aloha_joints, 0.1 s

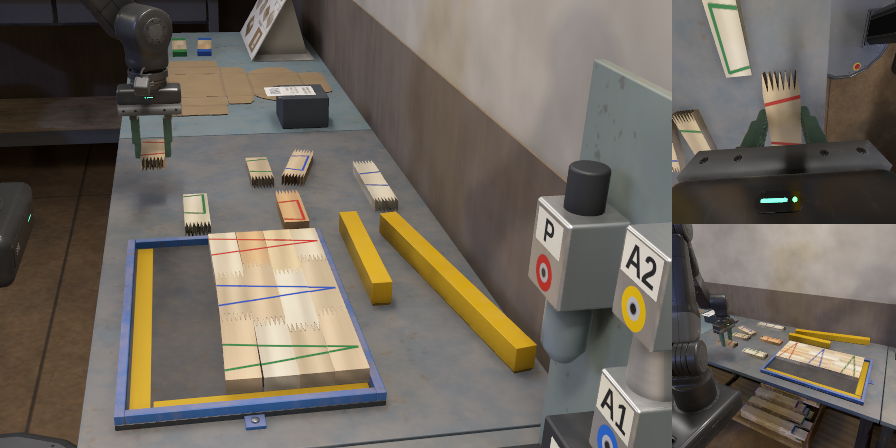R joints -34 29 112 0 38 123, 388 142 92, 0 0 -100, -100 0 0, 42. Torso joints 500. Base. Camera 447 -1388 619, 17 90 -41, 98 -17 2
[-0.588, 0.514, 1.963, 0.006, 0.662, 2.154, 0.38, 0.500, 0.000, 0.000, 0.000]

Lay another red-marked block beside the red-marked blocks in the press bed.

[-0.415, 0.501, 1.993, -0.006, 0.646, 1.991, 0.30, 0.501, 0.000, 0.000, 0.000]
